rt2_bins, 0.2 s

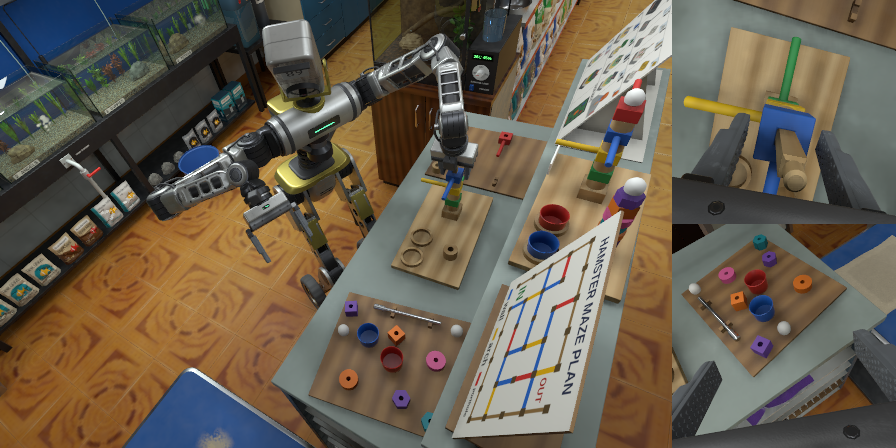R 434 -320 245, 77 0 -64, 0 -100 0, 110. L 486 187 196, -12 23 -96, 88 47 0, 56. Base. Camera 1071 -462 1010, -60 27 -75, 55 82 -16

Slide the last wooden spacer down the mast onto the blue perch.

0 128 128 128 128 128 128 0 129 125 141 128 128 128 125 128 128 128
